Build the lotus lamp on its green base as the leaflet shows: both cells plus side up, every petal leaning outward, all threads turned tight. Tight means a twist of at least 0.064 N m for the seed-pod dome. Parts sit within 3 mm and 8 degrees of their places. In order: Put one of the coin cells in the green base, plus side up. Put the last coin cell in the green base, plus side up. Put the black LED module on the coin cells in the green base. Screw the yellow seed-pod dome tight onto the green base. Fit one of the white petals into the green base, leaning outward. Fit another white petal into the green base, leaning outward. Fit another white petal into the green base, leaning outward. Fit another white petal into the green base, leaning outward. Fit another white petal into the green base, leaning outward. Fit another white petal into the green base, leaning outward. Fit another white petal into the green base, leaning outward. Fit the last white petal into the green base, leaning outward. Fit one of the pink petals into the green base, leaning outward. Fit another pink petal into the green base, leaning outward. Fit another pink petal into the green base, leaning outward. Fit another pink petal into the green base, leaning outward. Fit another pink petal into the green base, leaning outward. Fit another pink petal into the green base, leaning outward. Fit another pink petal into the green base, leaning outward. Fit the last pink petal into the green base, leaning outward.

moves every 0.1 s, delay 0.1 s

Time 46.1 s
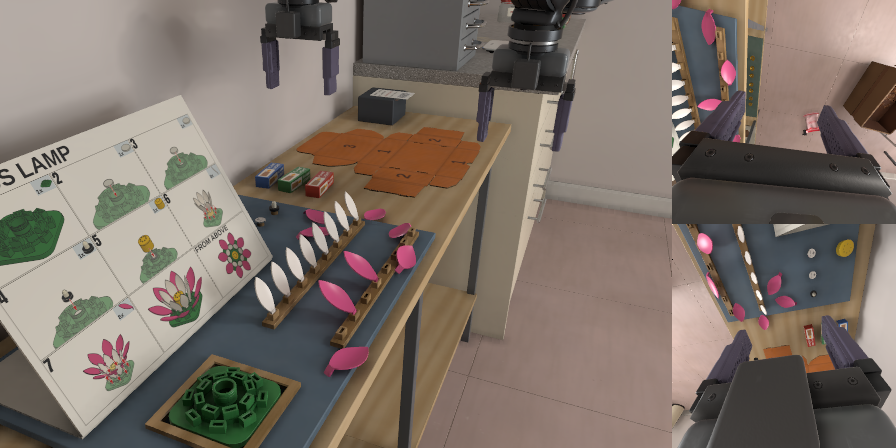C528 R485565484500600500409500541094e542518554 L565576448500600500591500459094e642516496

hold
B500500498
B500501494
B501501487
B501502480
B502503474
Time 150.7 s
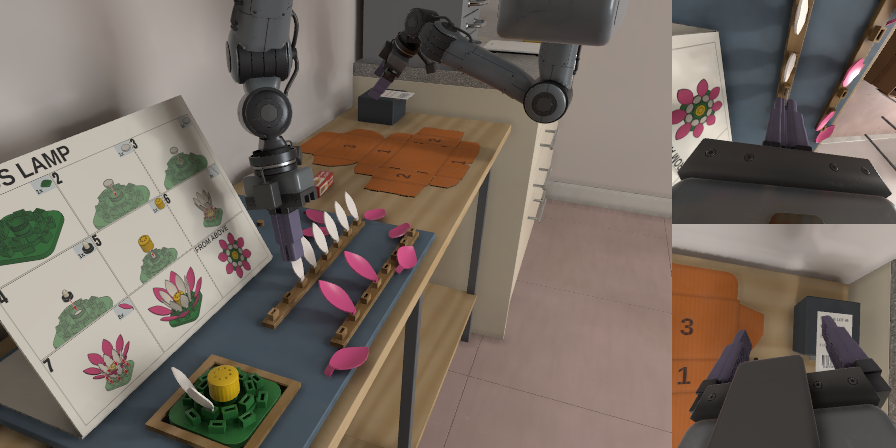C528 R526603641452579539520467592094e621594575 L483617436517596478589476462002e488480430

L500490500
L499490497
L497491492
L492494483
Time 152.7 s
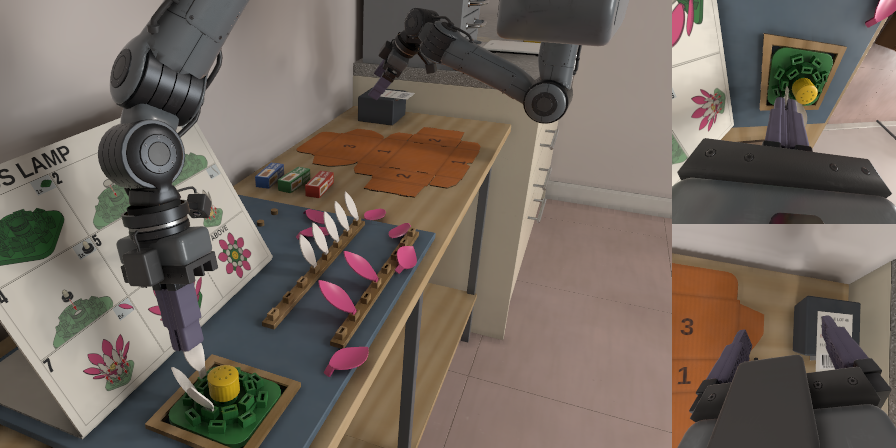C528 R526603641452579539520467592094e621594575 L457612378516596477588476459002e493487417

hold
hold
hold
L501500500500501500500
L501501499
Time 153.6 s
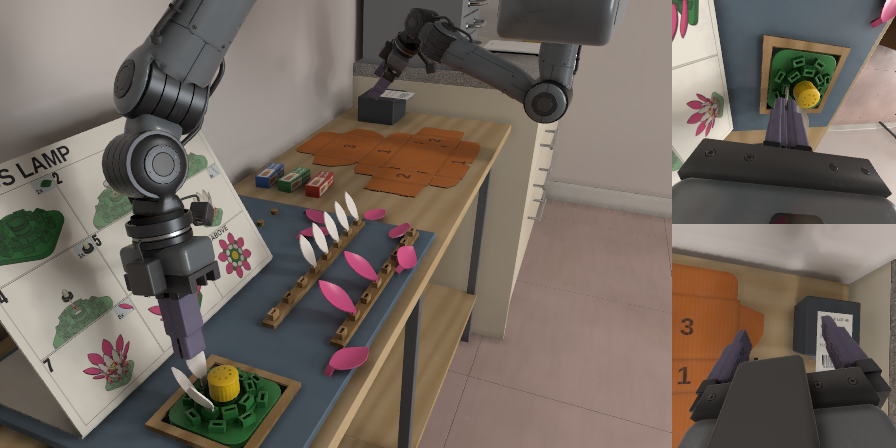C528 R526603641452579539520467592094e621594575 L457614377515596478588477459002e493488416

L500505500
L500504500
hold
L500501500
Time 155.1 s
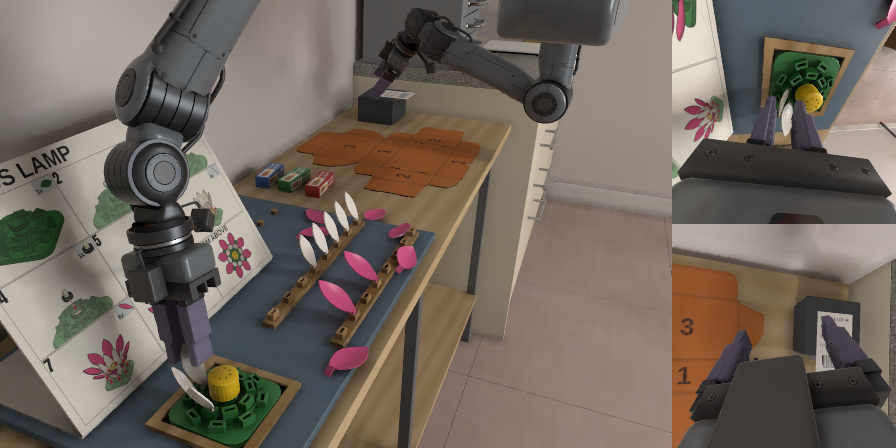C528 R526603641452579539520467592094e621594575 L457616378515596478588477459023e492490416

L498482504500498500500
L501482508500493501500
L507483514500484502505
L514482520500475503500
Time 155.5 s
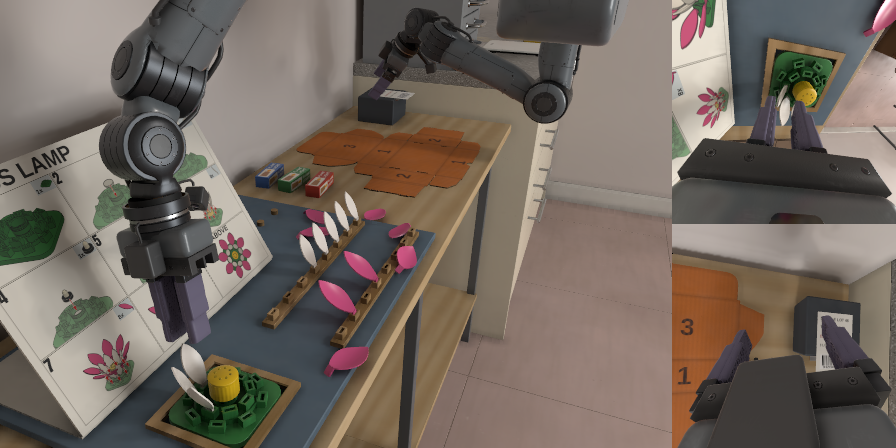C528 R526603641452579539520467592094e621594575 L457609380515597479591478466023e494485417

L518481525499467504500
L519481529499462505500
L519481530498460505500
L518483529497459505500
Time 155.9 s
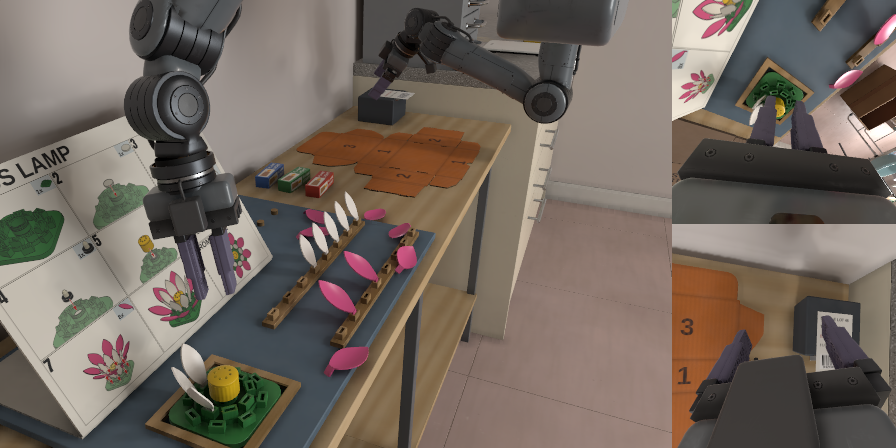C528 R526603641452579539520467592094e621594575 L464602390517597485598484508023e502476411

L515486528496459504500
L514489527496459503500
L512493526495458503500
L511497525495458502500
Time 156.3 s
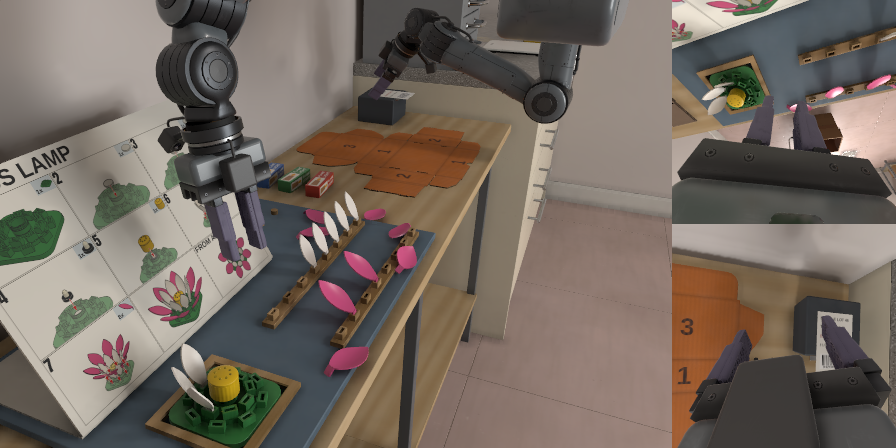C528 R526603641452579539520467592094e621594575 L472595404518598491570493571028e511472405

L510500525495459501500
L510503526494459500500
L510506526494459499500
L509510527494459498500
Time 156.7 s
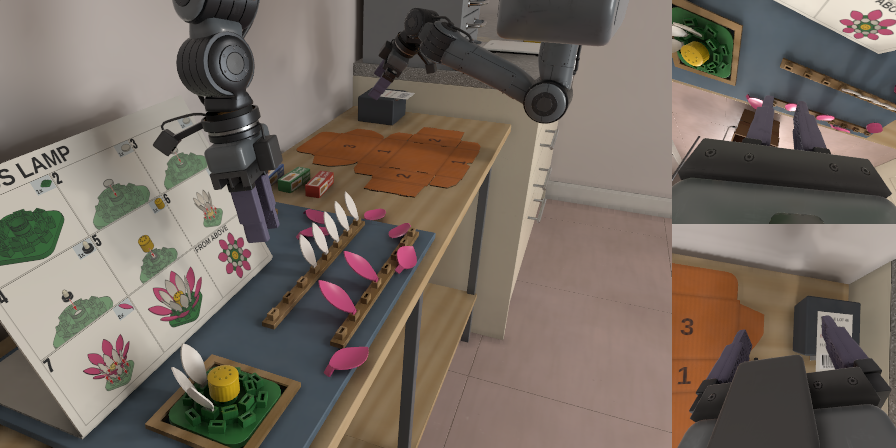C528 R526603641452579539520467592094e621594575 L476595415521598495515502599028e514476401

L510513529495459497500
L511515531495459497500
L511517533496459496500
L513520535496459495500
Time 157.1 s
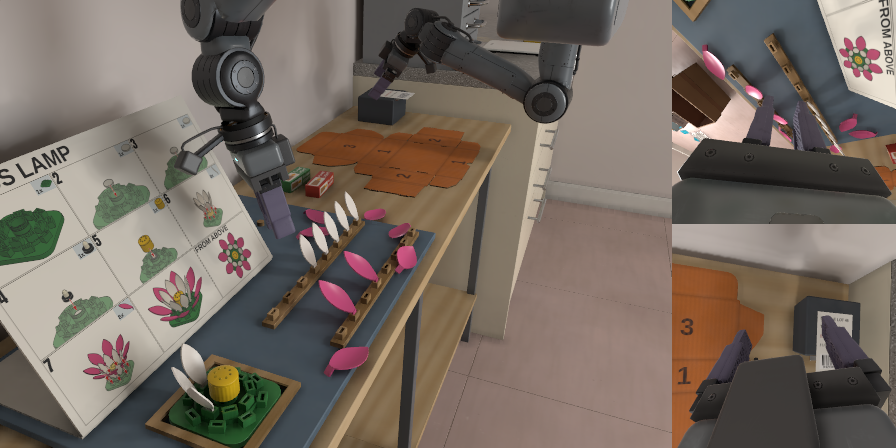C528 R526603641452579539520467592094e621594576 L480600426525597501462509592028e513487396

L513520535497461495500
L512517533498466496500
L509514526499473496500
L507510519500481497500
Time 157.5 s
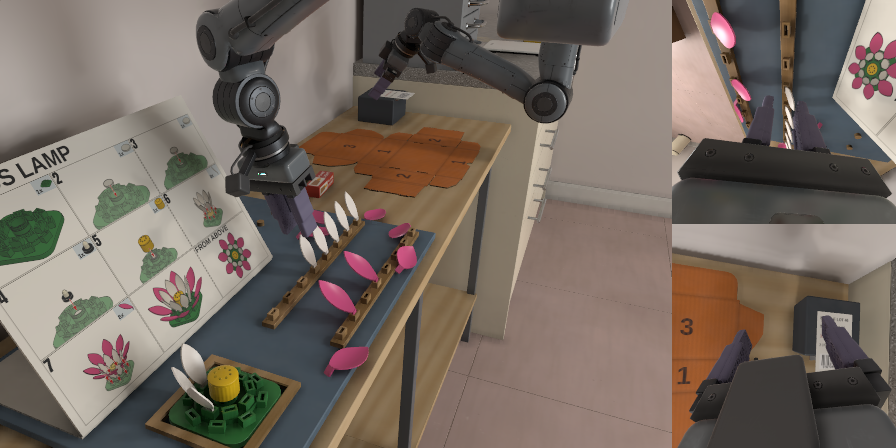C528 R526603641452579539520467592094e621594576 L486609443528595513417518552028e513501393

L504506511500489499500
hold
L500500501500499500500
hold
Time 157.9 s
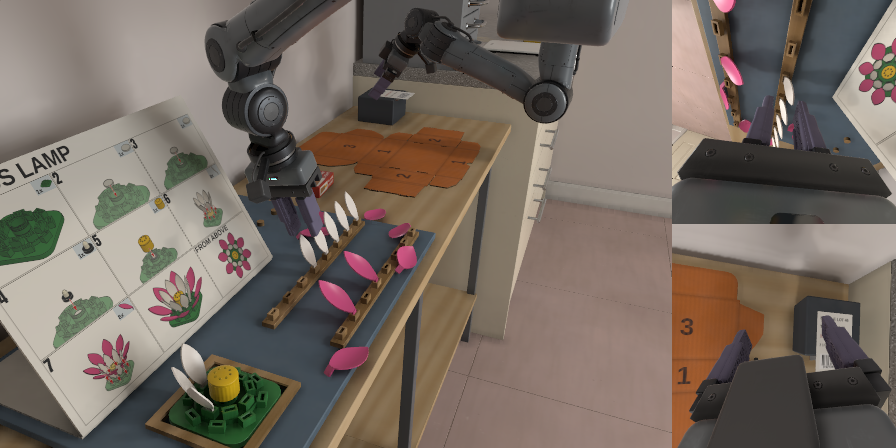C528 R526603641452579539520467592094e621594575 L487611447528594517410519540028e513505393

hold
L501507499
L502514499
L504515499
L503512499500501500472
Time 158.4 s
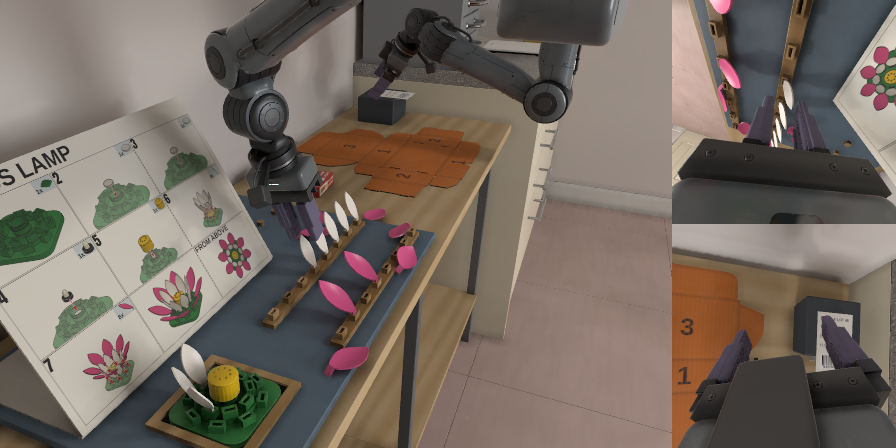C528 R526603641452579539520467592094e621594575 L488614447528594517410519540028e513508393

L501507499
hold
hold
L500500500
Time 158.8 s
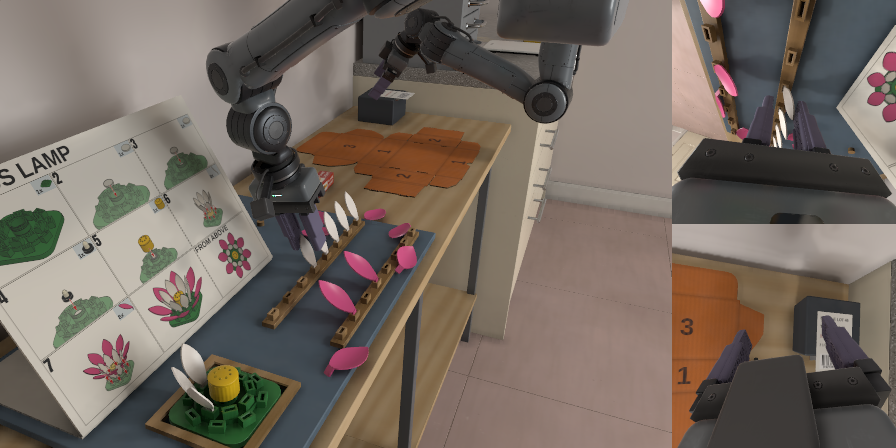C528 R526603641452579539520467592094e621594575 L489617447528594517411519540028e514511393

hold
hold
hold
hold
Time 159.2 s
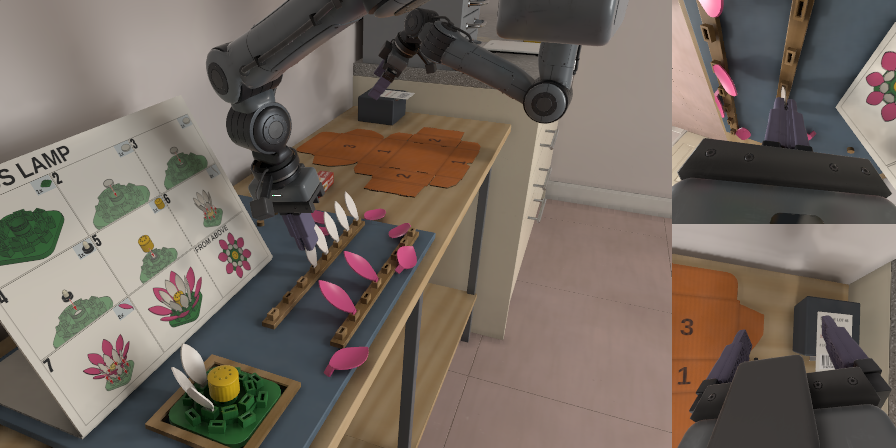C528 R526603641452579539520467592094e621594575 L488617447528594517411519540002e514511393

L501496500
L501492500
L500490499
L500489499
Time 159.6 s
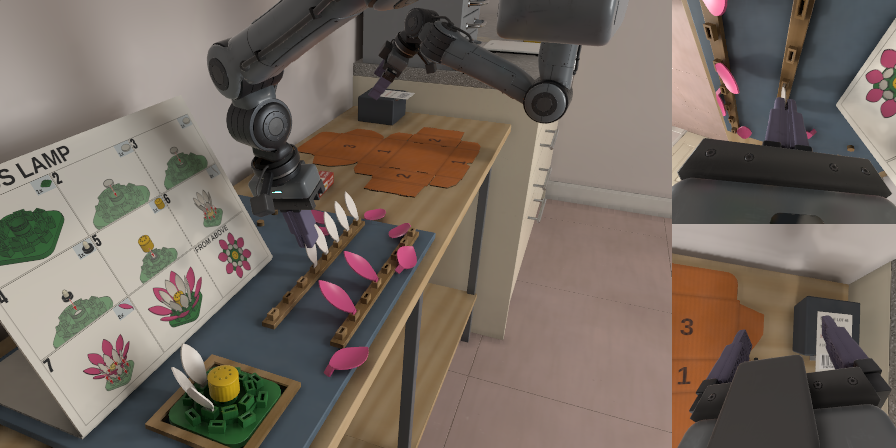C528 R526603641452579539520467592094e621594575 L489616447528594517411519540002e514508393

L499490497
L496491492500502500500
L492493483501504500500
L489496473500506500500
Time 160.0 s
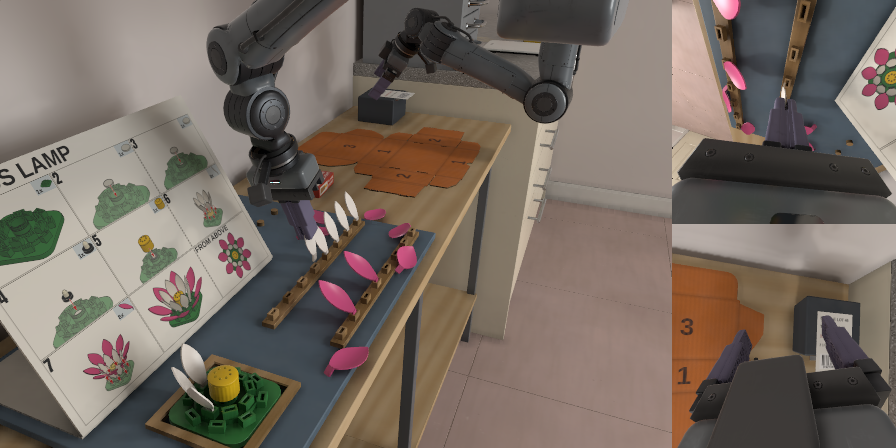C528 R526603641452579539520467592094e621594575 L488612445528594517411519542002e513502393

L486497463500509500500
L483498457500512500500
L482499454499518500500e495500503
L483500452499524500500
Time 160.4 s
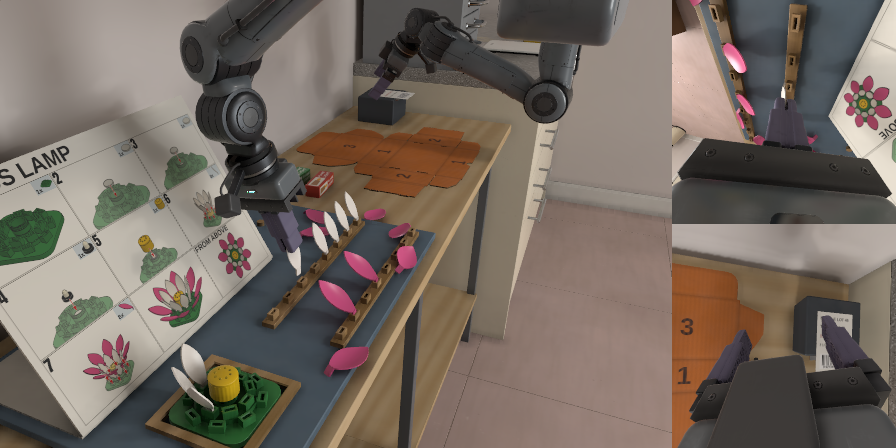C528 R526603641452579539520467592094e621594575 L483610432530594514416519551002e513498394

L483501451500527500500e491504506
L483500451500526500500e485491513
L482499452499522500500e482486517
L480498454499518501500e483491516
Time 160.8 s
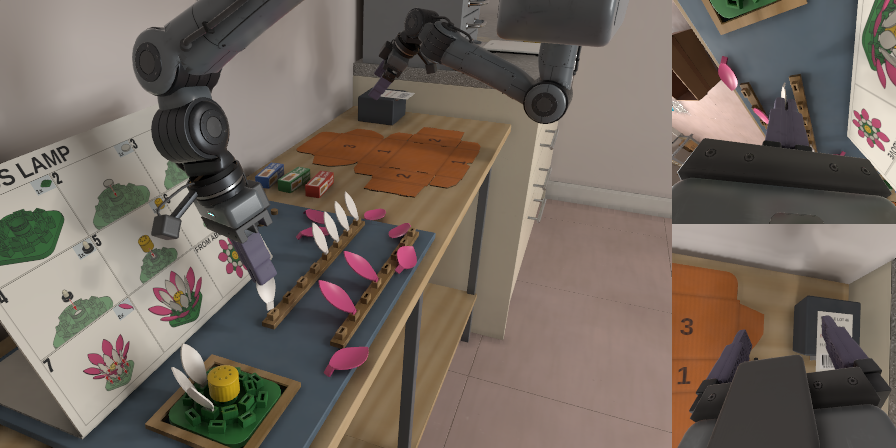C528 R526603641452579539520467592094e621594576 L475610408534594501443519580002e508498398

L482500457500514501500
L484501460500511500500
L488503468500508500500
L490503479500506501500
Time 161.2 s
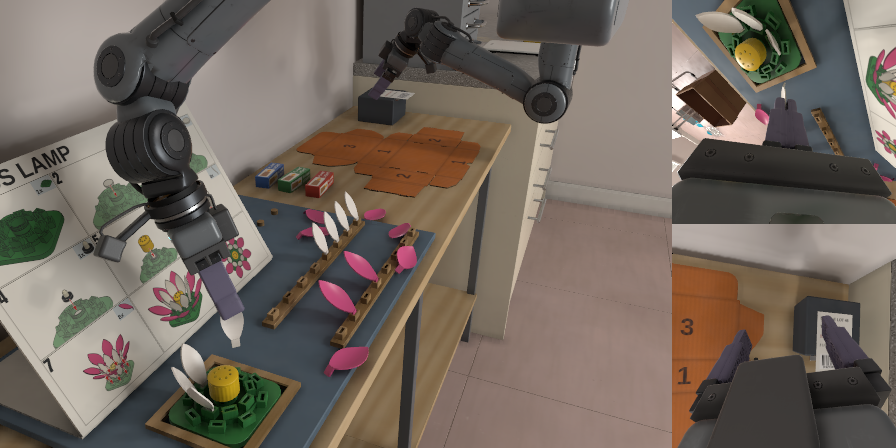C528 R526603641452579539520467592094e621594576 L468610391533594494460519590002e501496404

L495506489
L498508495499501500500
hold
L500501500500500500500
